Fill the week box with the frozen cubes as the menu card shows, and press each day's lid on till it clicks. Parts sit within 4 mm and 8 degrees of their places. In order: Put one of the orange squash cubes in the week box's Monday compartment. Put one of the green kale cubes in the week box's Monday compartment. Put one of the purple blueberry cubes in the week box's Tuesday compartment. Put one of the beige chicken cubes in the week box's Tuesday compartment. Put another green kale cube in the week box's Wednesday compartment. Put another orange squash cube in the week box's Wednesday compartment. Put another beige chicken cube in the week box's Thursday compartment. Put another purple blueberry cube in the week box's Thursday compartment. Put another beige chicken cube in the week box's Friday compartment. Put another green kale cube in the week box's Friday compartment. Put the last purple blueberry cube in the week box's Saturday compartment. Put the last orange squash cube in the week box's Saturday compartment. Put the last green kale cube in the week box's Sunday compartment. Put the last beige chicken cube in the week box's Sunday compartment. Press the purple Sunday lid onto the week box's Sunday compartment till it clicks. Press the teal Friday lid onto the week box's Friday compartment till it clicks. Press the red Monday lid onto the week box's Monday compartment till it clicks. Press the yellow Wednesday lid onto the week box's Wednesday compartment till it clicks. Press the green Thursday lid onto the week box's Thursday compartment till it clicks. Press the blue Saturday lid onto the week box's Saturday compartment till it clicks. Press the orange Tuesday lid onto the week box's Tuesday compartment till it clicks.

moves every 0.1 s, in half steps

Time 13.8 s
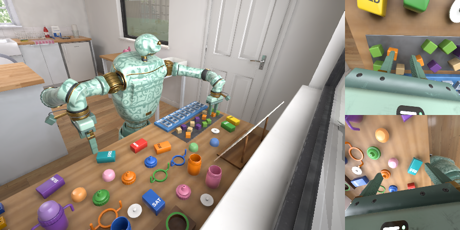C531 R421612373501600501432500574110e371583418 L573642497500600500419500441041e570597569

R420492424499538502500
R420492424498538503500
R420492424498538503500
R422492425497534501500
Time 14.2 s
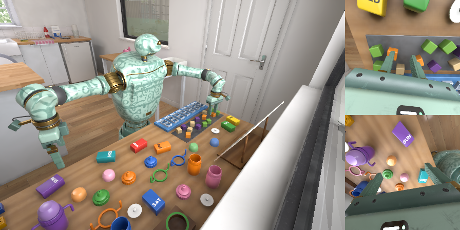C531 R406611358500600501452499588110e373581417 L573642497500600500419500441041e570597569

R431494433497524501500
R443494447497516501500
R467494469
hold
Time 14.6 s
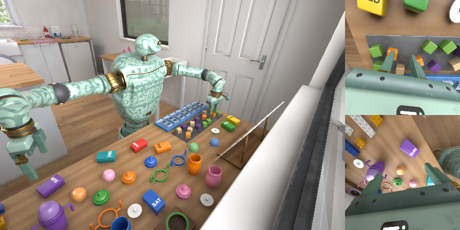C531 R395610347501600500464500593110e379576414 L573642496500600500419500441041e570597569

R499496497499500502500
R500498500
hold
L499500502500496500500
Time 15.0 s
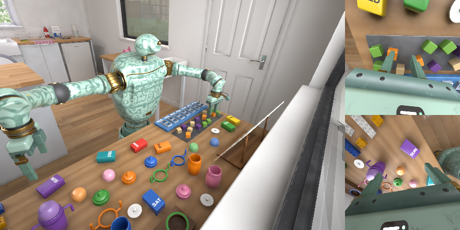C531 R395610346500600500464500593110e380576414 L573642496500600500419500441041e570597569

L499496502500478500500
L502492501500456500500
L501488503500438500500
L503484507500426500500
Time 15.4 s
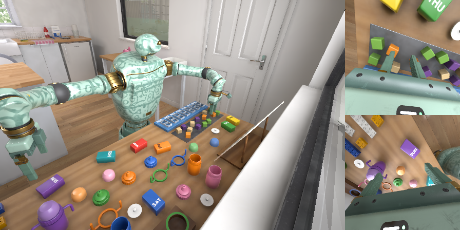C531 R395610346500600500464500593110e380576414 L574641497500600500445500416041e570594569

L506484513500422500500
L512488519500422500500
L514498523500422500500
L513506522500422500500
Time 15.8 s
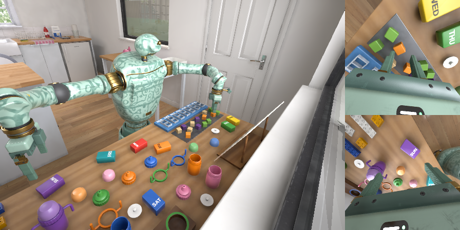C531 R395610346500600500464500593110e380576414 L576639501501600501502500400041e570588572

L510510515499422502500
L505512510499424502500e501498510
L504510505500432500500e500500504
L501508503500444500500
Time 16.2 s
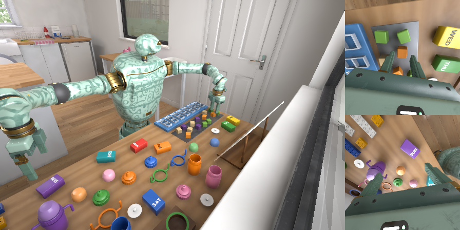C531 R395610346500600500464500593110e380576414 L578642502500600500552500415041e571587575

L499504502500468500500
L497500501500488500500
hold
hold
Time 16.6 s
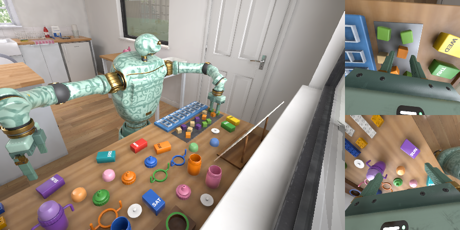C531 R395610346500600500464500593110e380576414 L577642503500600500561501421041e570586575

L501512503500504500500
L502526504
L502530504
L499524502
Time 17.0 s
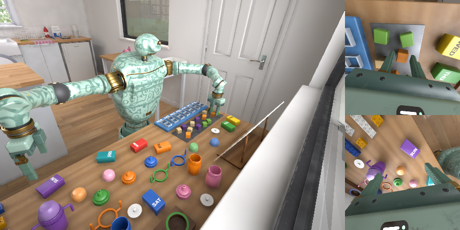C531 R395610346500600500464500593110e380576414 L578647503499600501559501420041e570589575

L499514502
L499504502500500500482
hold
hold
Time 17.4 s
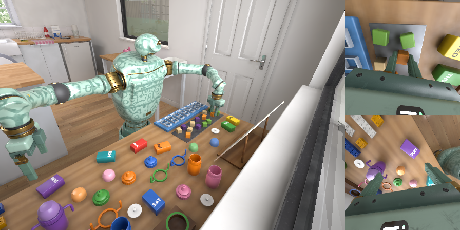C531 R395610346500600500464500593110e380576414 L578648503499600501559501420027e570590575

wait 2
L500498500500500500493
L500498500500500500504
hold
L499496502
L499478502
L498458503498504499500
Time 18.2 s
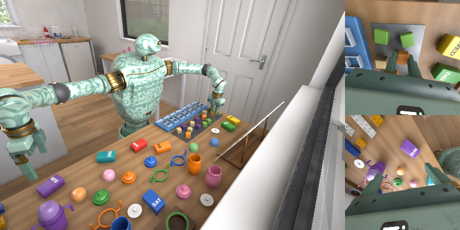C531 R395610346500600500464500593110e380576414 L578645503500600500559501419027e570589575

L491444515498518499500
L479444532500534500500
L467458550502550501500
L459476564503562499500
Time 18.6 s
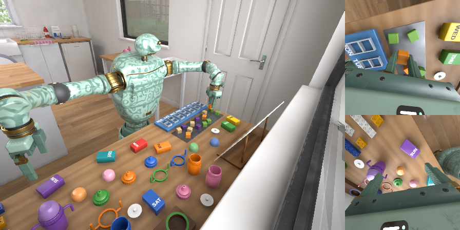C531 R395610346500600500464500593110e380576414 L572635511500600500533500406027e570584582

L457490572502568501500
L457496572502570501500
L455500571502570501500
L453502570502570501500
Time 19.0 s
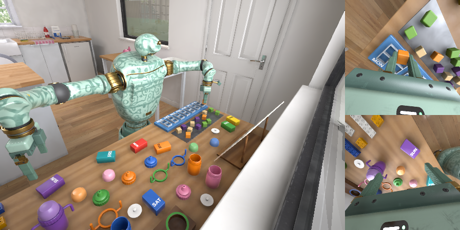C531 R395610346500600500464500593110e380576414 L563635526501600500482500402027e568586596

L456502569502568501500
L457502567502568501500
L466504552502562501500
L478510536502550501500
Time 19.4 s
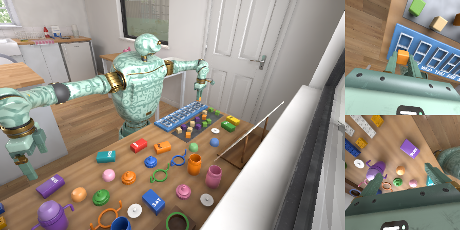C531 R395610347500600500464500593110e380576414 L555635538501600500440500420027e563588609

L489508519500530500500
hold
hold
hold
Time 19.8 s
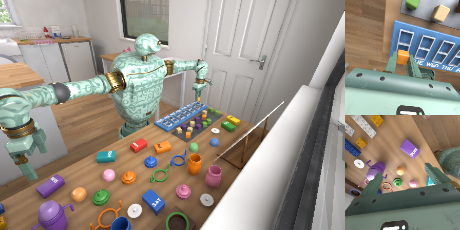C531 R395610346500600500464500593110e380576414 L554636539501600500433500426027e562588611

L502506497
L505514496
L504520498
L500522500
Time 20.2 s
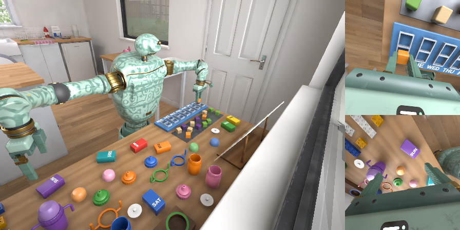C531 R395610346500600500464500593110e380576414 L555640539500600500433500426027e562590611

L500526500
L499528502500500500513
L499518502
L499506502
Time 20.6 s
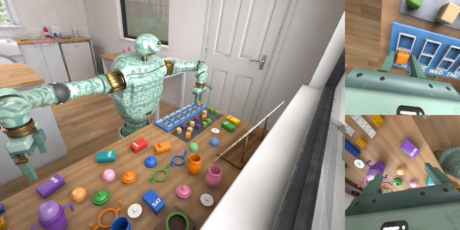C531 R395610346500600500464500593110e380576414 L555644539500600500433500426040e562592611

hold
L500496500
L504476498
L511458490500502500500
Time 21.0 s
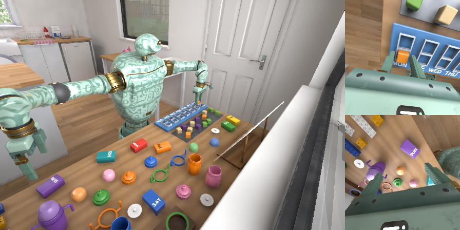C531 R395610346500600500464500593110e380576414 L555642538501600500433500426040e562591611

L537466466500506500500
L566484442500512500500
L580498429500516500500
L579506431500516500500
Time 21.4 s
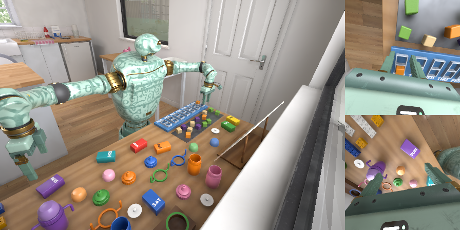C531 R395610346500600500464500593110e380576414 L569638526500600500426500432040e567590600

L563516447498516499500
L542524465499514497500
L520518482499508497500
hold
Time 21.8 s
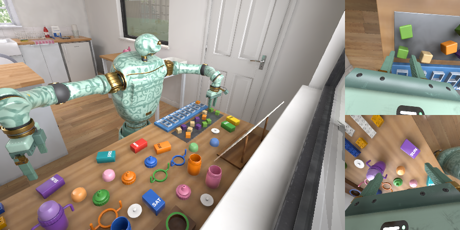C531 R395610346500600500464500593110e380576414 L577642519500600500421500438040e569594591

hold
hold
L502512501
L502526501
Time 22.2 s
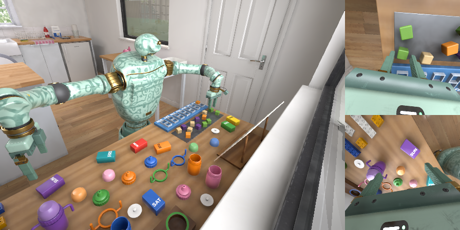C531 R395610346500600500464500593110e380576414 L577644519501600500421501438040e569594591

L502530501
L500526500
L499516502
hold
